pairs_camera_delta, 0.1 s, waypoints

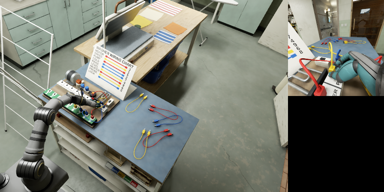R -341 53 1520, 33 2 95, 83 47 -30, 10, tips 14 27 104, 17 50 106, 2 49 104. Base. Camera 2156, 12 -67 -73

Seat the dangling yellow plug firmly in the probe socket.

position x=-7 y=+8 z=+17 rotation rx=+0.2 ry=-0.1 rz=-0.1 grip=-10 thumb thumb_x=+4 thumb_y=+34 thumb_z=-18 index index_x=-1 index_y=-26 index_z=-13 middle middle_x=+2 middle_y=-12 middle_z=-5 | base forward=-1 left=+1 turn_left=+0.0
